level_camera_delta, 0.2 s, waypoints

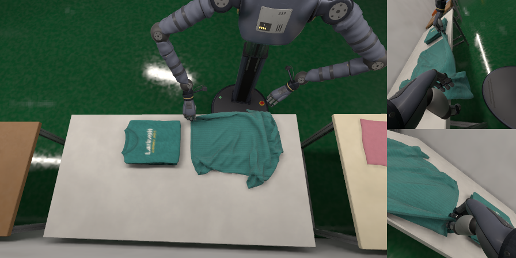R -73 1255 530, 9 99 -14, 1 -14 -99, 0, tips 16 45 125, 21 57 127, 3 48 126, -13 47 122, -28 48 109. L 423 1240 634, 0 100 0, 93 0 36, 45, tips 15 -16 124, 21 -77 125, 4 -77 125, -12 -77 122, -28 -79 109. Base. Camera 2107, -6 94 34, 100 6 0

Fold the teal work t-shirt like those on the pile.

R500500500t505538477i497473488m503488493 L512471491500488500499t500501500i500500500m500500500r500500500l500500500
